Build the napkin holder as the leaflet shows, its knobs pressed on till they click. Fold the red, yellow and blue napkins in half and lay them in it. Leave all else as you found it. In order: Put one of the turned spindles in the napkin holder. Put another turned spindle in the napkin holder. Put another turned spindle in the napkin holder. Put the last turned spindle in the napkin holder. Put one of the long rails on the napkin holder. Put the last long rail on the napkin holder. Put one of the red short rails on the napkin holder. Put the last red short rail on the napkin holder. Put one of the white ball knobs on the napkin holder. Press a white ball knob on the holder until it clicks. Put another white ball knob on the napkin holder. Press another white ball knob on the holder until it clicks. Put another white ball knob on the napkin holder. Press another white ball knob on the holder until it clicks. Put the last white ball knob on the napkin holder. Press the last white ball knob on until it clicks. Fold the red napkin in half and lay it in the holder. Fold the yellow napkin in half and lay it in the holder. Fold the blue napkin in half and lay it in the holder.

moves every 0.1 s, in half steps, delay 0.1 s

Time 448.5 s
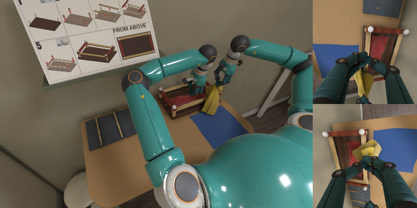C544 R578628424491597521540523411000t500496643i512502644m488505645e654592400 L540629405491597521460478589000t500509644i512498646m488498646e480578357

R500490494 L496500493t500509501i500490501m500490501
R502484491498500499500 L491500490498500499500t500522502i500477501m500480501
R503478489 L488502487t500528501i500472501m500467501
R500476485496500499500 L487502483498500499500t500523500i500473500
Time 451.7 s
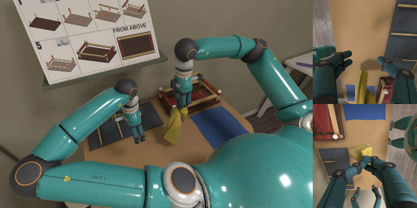C544 R518614367500600499540499409000t500496643i512502644m488505645e586571394 L471636348501600500460500591060t500539646i512462646m488462647e431587285

R455500477 L444508467
R455500477 L444508469
R455500479 L444508469
R455500479 L449508470
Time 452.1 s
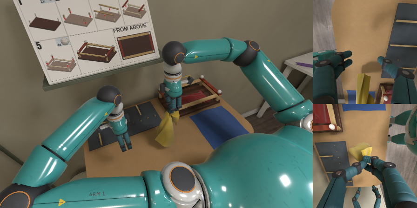C544 R508614362500600499541499409000t500496643i512502644m488505645e577571388 L459638341501600500460500591060t500539646i512462646m488462647e433587271

R455500479 L452506473
R455500479 L457506476
R455500479 L461506477501500502500e510506466
R455500479 L463506479
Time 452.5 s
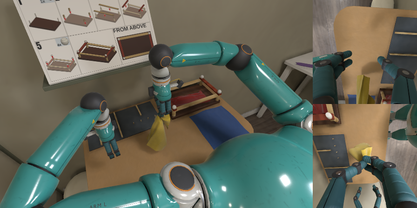C544 R500614358500600499541499409000t500496643i512502644m488505645e570571383 L450639336501600500460500591060t500539646i512462646m488462647e435586263

R455502479 L466504482
R460500482502500501500 L471504483
R464500483 L476504486
R469500485 L480504489
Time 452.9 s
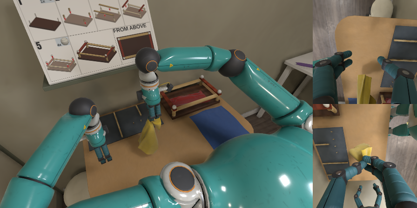C544 R491614353500600500541500409000t500496643i512502644m488505645e562572375 L443640332500600500460500591060t500539646i512462646m488462647e437587258

R474500488 L483502492
R481500492 L488502493
R488500495 L493502496
L495500497
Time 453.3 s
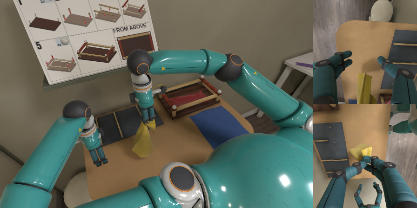C544 R486614351500600500540500409000t500496643i512502644m488505645e557573369 L440641330500600500460500591060t500539646i512462646m488462647e438587255

hold
L500500500
hold
E501500
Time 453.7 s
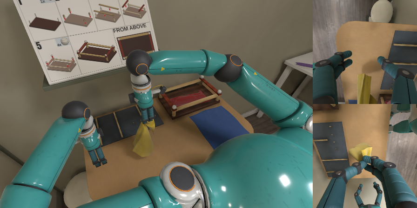C544 R485614351500600500541500409000t500496643i512502644m488505645e556573368 L440641330500600500459500591060t500539646i512462646m488462647e439587255

E514500
E539500
E573500
E605500
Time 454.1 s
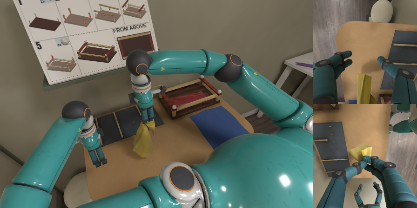C544 R485614351500600500541500409000t500496643i512502644m488505645e556573368 L440641330500600500459500591060t500539646i512462646m488462647e439587255

E629501
R498500500 E643501
E645501
E634500
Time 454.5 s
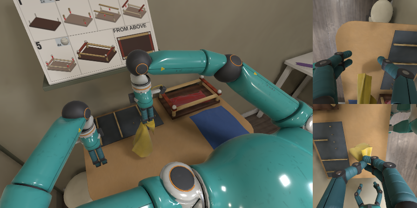C544 R485614351500600500541500409000t500496643i512502644m488505645e556573368 L440641330500600500460500591060t500539646i512462646m488462647e439587255

E611500
E578500
hold
hold
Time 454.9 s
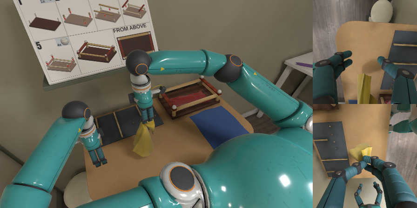C544 R485614351500600500541500409000t500496643i512502644m488505645e556573368 L440641330500600500460500591060t500539646i512462646m488462647e439587255

hold
hold
hold
hold
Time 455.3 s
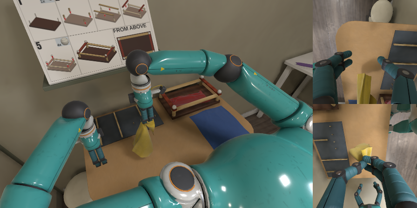C544 R485614351500600500541500409000t500496643i512502644m488505645e556573368 L440641330500600500460500591060t500539646i512462646m488462647e439587255

hold
hold
hold
hold
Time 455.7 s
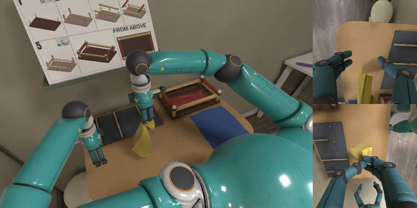C544 R485614351500600500541500409000t500496643i512502644m488505645e556573368 L440641330500600500460500591060t500539646i512462646m488462647e439587255

hold
hold
hold
hold
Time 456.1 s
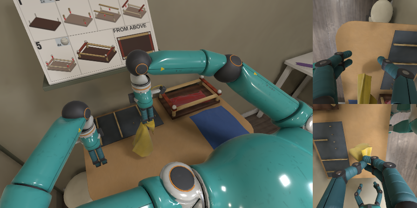C544 R485614351500600500541500409000t500496643i512502644m488505645e556573368 L440641330500600500459500591060t500539646i512462646m488462647e439587255

hold
hold
hold
L501502502502500496500t500506500i500494500m500494500
L504502502504500492500t500514500i500486500m500486500
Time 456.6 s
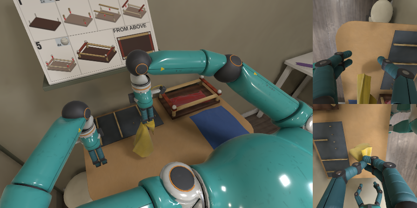C544 R485614351500600500541500409000t500496643i512502644m488505645e556573368 L440641330500600500459500591060t500539646i512462646m488462647e439587255

L505504503507500484500t500519500i500481500m500481500
L508508504509500477500
L509510505511500473500
L509510505513500471500
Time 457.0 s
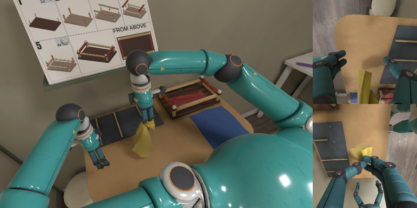C544 R485614351500600500541500409000t500496643i512502644m488505645e556573368 L441642331512599505460500591094t500556646i512445647m488445647e439587253

L511510507514500470500
L512512505514500470500e503510487
L512512505514500470500
L511512507514500470500
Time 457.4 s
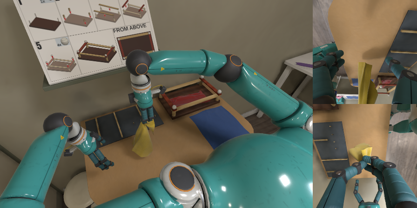C544 R485614351500600500541500409000t500496643i512502644m488505645e556573368 L445645333536592516460500591099t500559646i512443646m488443647e441589250

L511512507513500469500
L514512507513500469500
L515514508514500470500
L518516509514500470500
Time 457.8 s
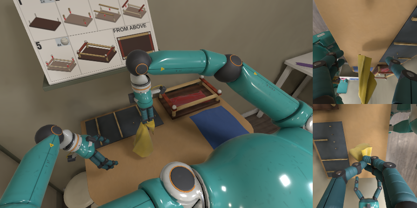C544 R485614351500600500541500409000t500496643i512502644m488505645e556573368 L448646334554581523460501591099t500559646i512443646m488443647e440589250

L520516509513500469500
L522514511513500469500
L523514512514500470500
L523516512514500470500
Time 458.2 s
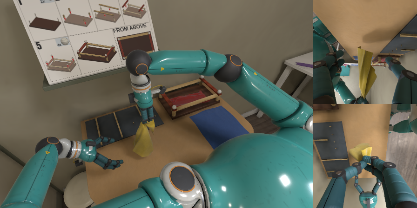C544 R485614351500600500541500409000t500496643i512502644m488505645e556573368 L453650337573561532460501592099t500559646i512443646m488443647e438591253

L525516511514500470500
L525516511514500470500
L525516511513500471500
L522514511511500473500
